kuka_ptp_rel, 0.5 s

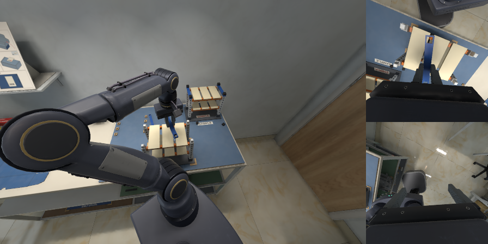R joints 11 3 18 81 -21 97 4, 389 -296 396, 0 0 -100, 0 -100 0, 110. L joints 6 -27 -18 117 -27 82 -125, 198 398 286, -1 0 -100, -97 26 1, 18. Torso joints 574. Base. Head 53 49. Camera 18 63 725, 40 53 -75, 80 -61 0

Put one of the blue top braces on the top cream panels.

R: PTP_REL {A1 -0.01, A2 -0.07, A3 0.01, A4 0.05, A5 0.02, A6 0.01, A7 0.01}
L: PTP_REL {A1 -6.00, A2 11.65, A3 3.92, A4 -1.49, A5 3.08, A6 -6.06, A7 -0.37}
L: GRIP(0.1)
